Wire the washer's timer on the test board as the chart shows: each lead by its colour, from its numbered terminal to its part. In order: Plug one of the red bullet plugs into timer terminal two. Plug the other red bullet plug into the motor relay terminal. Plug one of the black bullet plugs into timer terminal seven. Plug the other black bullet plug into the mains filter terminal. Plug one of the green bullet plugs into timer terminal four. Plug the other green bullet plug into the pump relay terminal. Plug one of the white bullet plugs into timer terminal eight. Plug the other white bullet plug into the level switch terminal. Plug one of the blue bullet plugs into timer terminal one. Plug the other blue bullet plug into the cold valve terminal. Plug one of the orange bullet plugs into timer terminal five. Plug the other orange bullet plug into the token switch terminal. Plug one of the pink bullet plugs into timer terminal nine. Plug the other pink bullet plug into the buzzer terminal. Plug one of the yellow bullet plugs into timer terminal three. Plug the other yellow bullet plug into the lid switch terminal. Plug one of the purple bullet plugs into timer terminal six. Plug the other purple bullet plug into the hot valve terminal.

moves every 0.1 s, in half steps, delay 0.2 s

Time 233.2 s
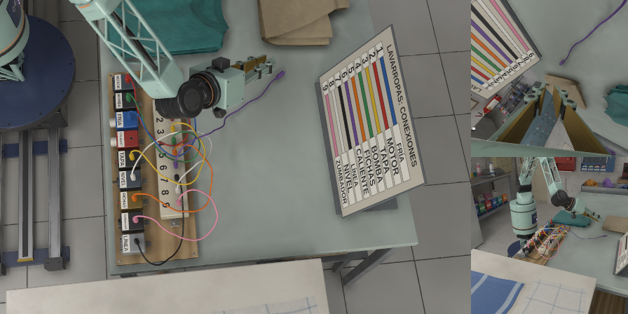C570 R536886455564550558424537553021e415763459

R523552518529518518528
R523554518529518518500
R522558516526516515500
R521554518520512510500
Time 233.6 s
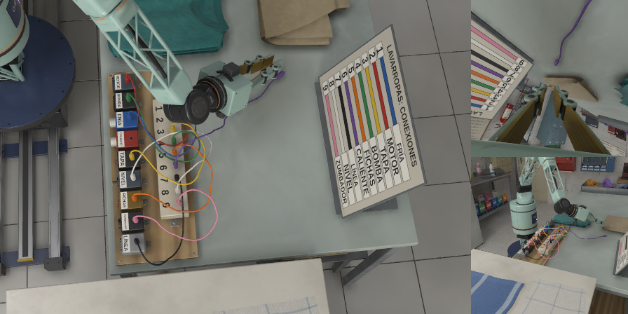C570 R542896459566546560428515568026e422773457

R515542514513508508500
R506520506
hold
hold
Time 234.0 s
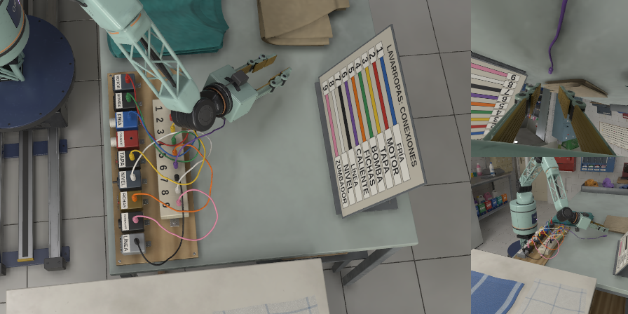C570 R545905462567543561432501574049e427780456

hold
R506516498500500500472
R509532497
R508540497501500497500
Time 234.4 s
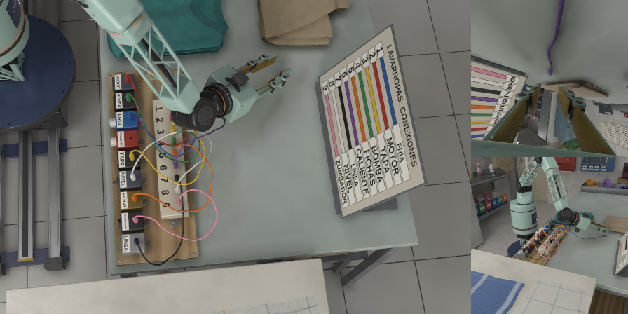C570 R545906462567543561433500574049e427781455

R502534499
R499530498
R500524500
R499516498
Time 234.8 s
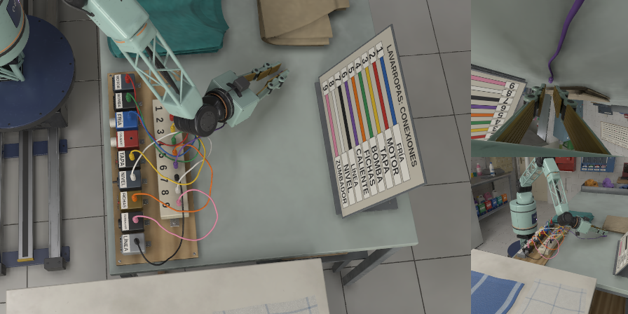C570 R547914461567542561433500574021e430787453

R500510500
hold
hold
R500500500501500502480
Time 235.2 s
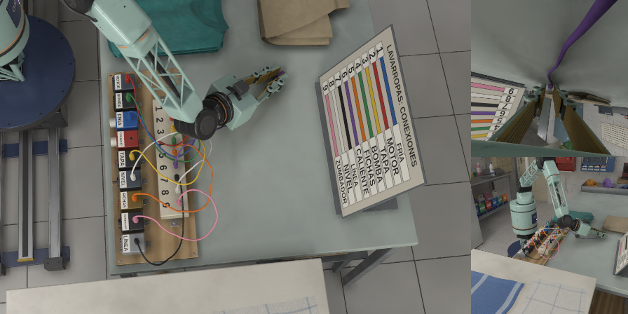C570 R547917461568542561433500574021e431788453

hold
hold
hold
hold
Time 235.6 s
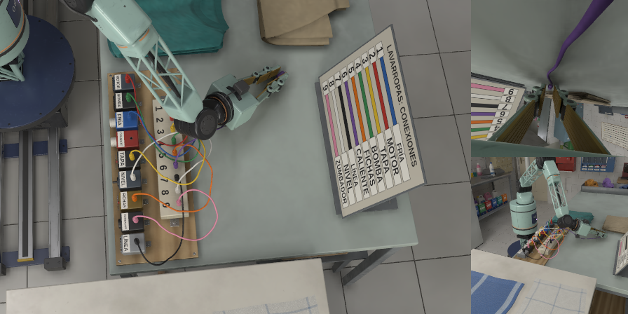C570 R547917461567542561433500574013e431788453

hold
R497494499497500499500
R492470494494498496500
R482442491487496494500
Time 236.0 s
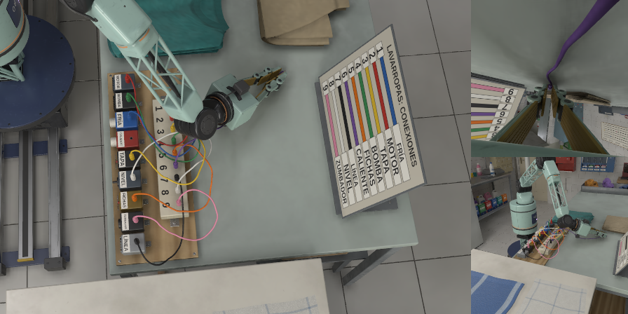C570 R547917461567542561433500574011e430788453

R467430484478490492500
R454434477471486489500
R451444474468484485500
R452450476468482485500
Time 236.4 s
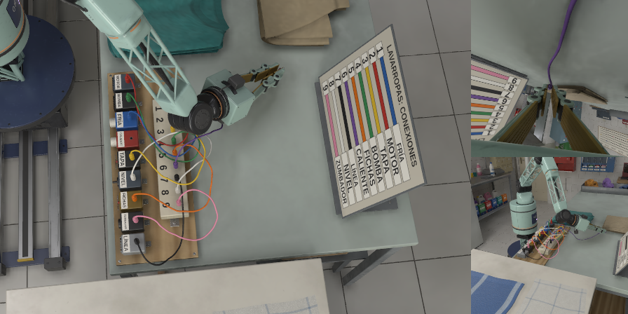C570 R542905459568545558431513571011e422775455

R454454477468482485500
R454458475468482487500
R454462477468480487500
R457466479468480487500
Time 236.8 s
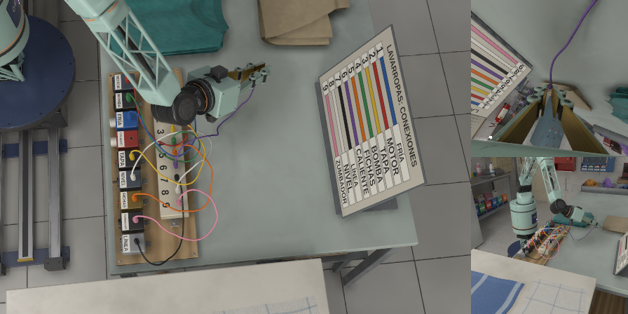C570 R531895454567551554426536557011e413762457

R457470479468480487500
R456472477467480490500
R455474479467480490500
R455478479467480490500
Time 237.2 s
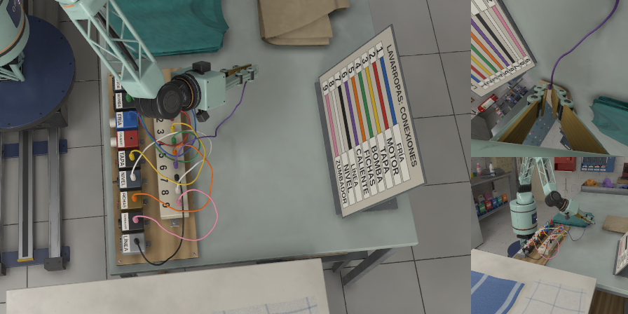C570 R522888449565556551425555536011e404753459

R457480479469480489500
R456484477470478491500
R456484477468478492500
R457488479468478494500
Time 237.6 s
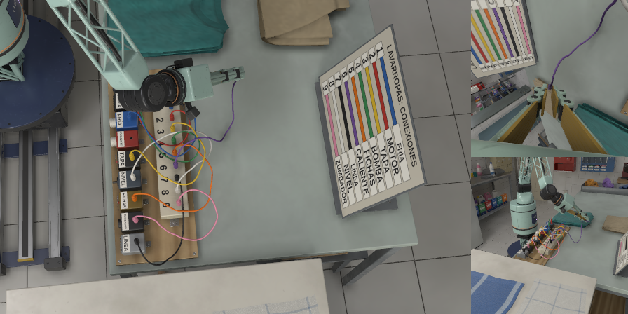C570 R513883444564562546427567511011e397746461

R456488481470478493500
R457492479470476493500
R456492477470476493500
R454492477468476494500
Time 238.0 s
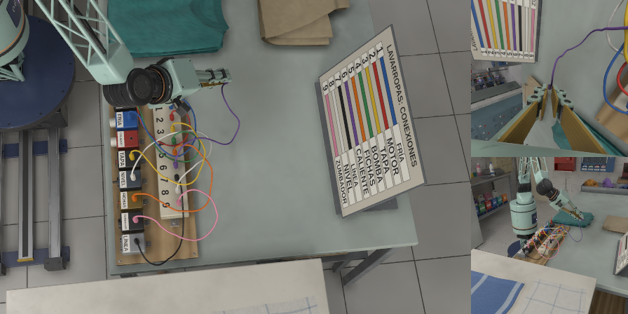C570 R503881440561568541432571484011e390740464

R455492479468476494500
R457492479469474496500
R457494479470474497500
R457494479472474497500
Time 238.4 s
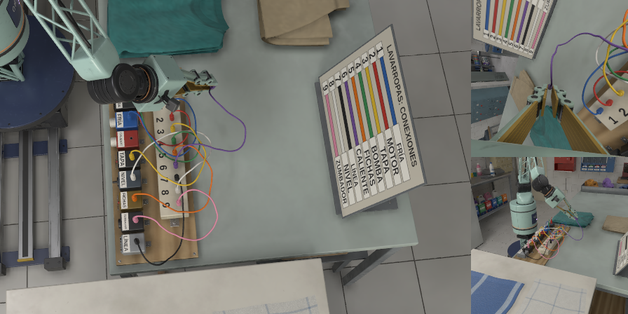C570 R494879435559573536441568457011e384735466

R455490479471474495500
R454492477472474497500
R454494477472474497500
R453494478472474499500
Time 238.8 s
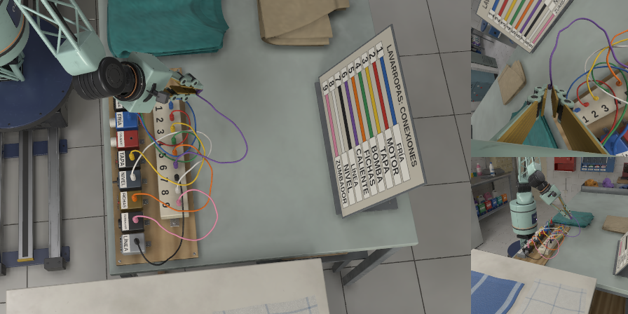C570 R484877431555578530455559433011e378730468

R453494478472474499500
R452492476470474499500
R450492477470472499500
R449492475473472501500
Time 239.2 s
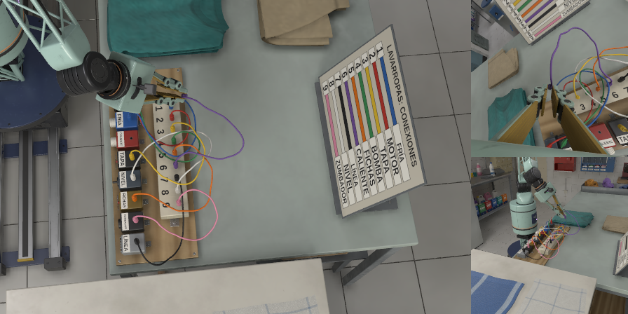C570 R476876427553581525469546417011e374727470

R445492474473472501500
R442496473473472501500
R440498472473472503500
R437498468472472505500
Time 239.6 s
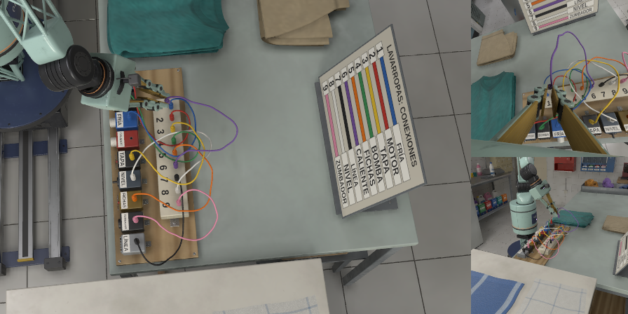C570 R463874421549585518490526404011e365722474

R432506466472472505500
R426512461475474506500
R434520465483480506500
R449526473489486506500
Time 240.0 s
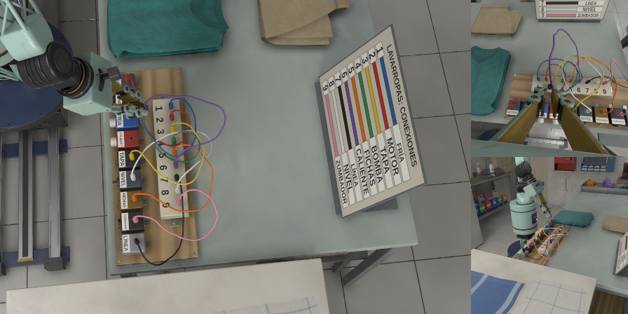C570 R449875414546588510510506401011e359719475

R472520484
R490508495
hold
hold
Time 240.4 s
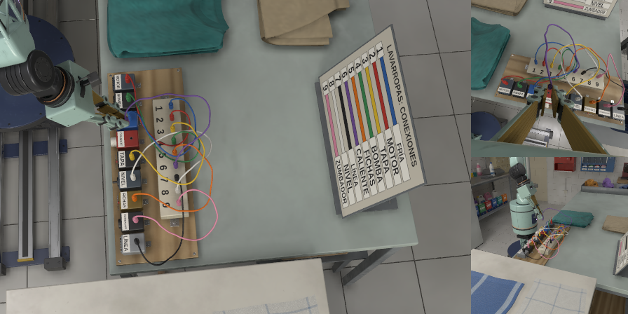C570 R440878409543590508519500402011e357720473

hold
hold
R500504500
R500520500
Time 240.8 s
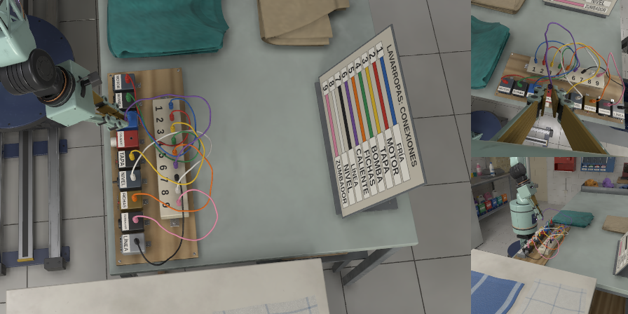C570 R440878409542590508519500402011e357720473

R501540497
R501552497
R500552500
R500550500
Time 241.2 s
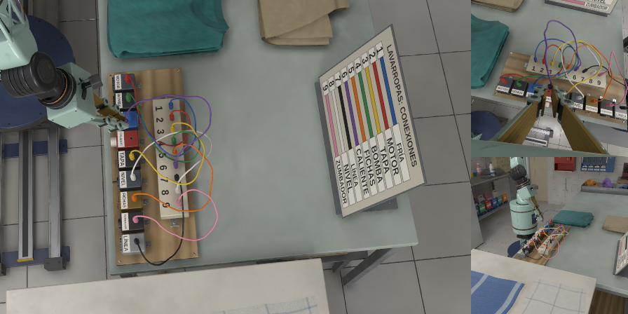C570 R440882409542590508519500402011e359721471

R499550498
R499546498
R500538500
R500530500
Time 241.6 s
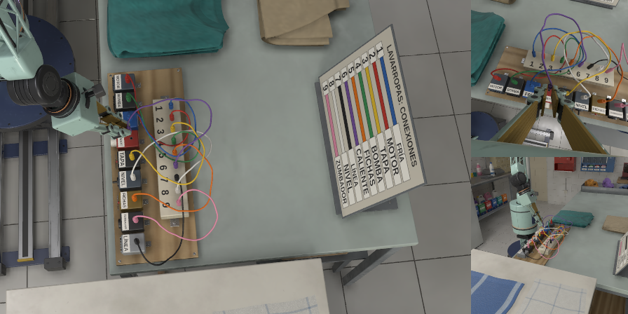C570 R440893409542590508519500402011e363726464

R500524500
R500518500
R500518500
R500518500
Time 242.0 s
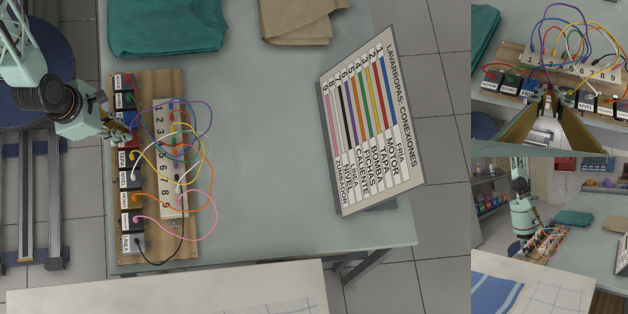C570 R440901409542590508519500402011e366730460

R500516500
R500518500
R500520500
R500516500
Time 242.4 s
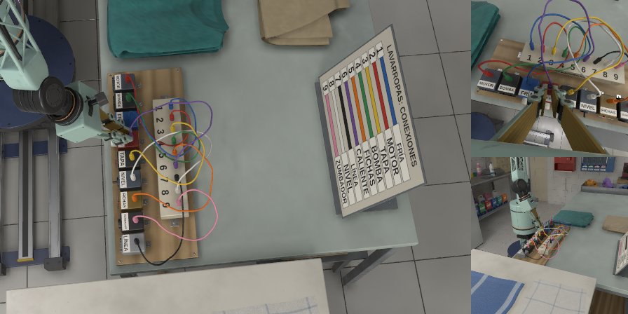C570 R440903409543590508519500402011e366731459

hold
R500504500
R500498500
R500498500499500503500
